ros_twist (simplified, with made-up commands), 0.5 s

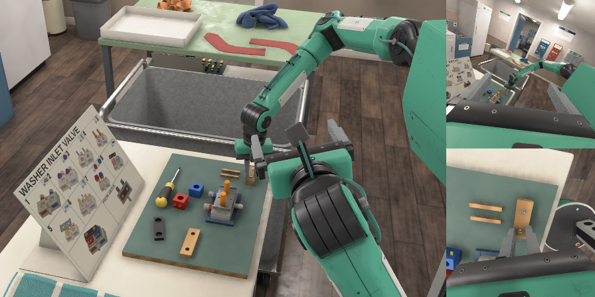R 389 -472 51, 0 0 -100, -100 9 0, 19. L 519 123 595, -14 -99 -7, -97 12 21, 110. Base. Camera 786 742 1028, -20 -80 -57, -98 22 4

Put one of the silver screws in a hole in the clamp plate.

right_twist: {linear: {x: 0.001, y: -0.001, z: 0.000}, angular: {x: 0.00, y: 0.01, z: 0.00}}
right_gripper: {position: 0.005}
left_twist: {linear: {x: 0.000, y: 0.000, z: 0.000}, angular: {x: 0.00, y: 0.00, z: 0.00}}
left_gripper: {position: 0.110}
cmd_vel: {linear: {x: 0.000, y: 0.000}, angular: {z: 0.000}}
